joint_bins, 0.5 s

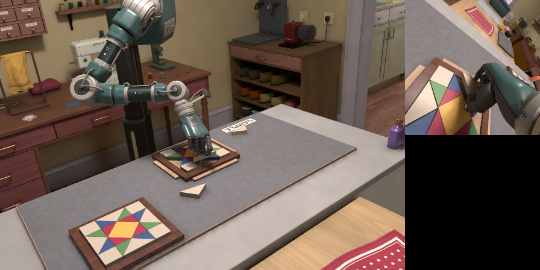R joints -37 34 15 124 5 -69 60, 309 -398 57, -1 0 -100, 69 -72 0, 24, tips 17 20 106, 16 74 108, 6 43 69, -9 41 61, -21 40 56. Torso joints 895. Base. Camera 631 -1502 664, -25 87 -42, 97 23 -9

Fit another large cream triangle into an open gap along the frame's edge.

130 135 123 120 135 143 118 25 128 128 128 129 127 128 128 128 128 128 128 128 128 128 127 128 128 128 128
